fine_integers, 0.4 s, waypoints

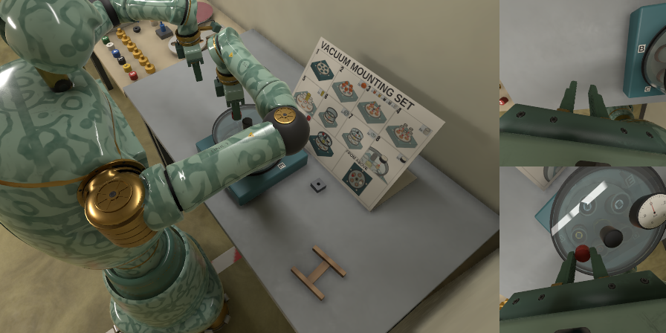R 438 13 163, 1 -1 -100, -41 -91 0, 27. L 430 225 165, 1 0 -100, -33 -95 -1, 23. Base. Camera 122 -597 842, 29 51 -81, 83 -56 -6
43813,1344,16305,30668,-6592,218,2669,42981,22498,16474,-30952,5184,-202,2321,0,0,0

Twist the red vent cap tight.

43772,1351,15850,24786,-19333,152,1571,43014,22474,16470,-30950,5184,-199,2321,-6,1,1
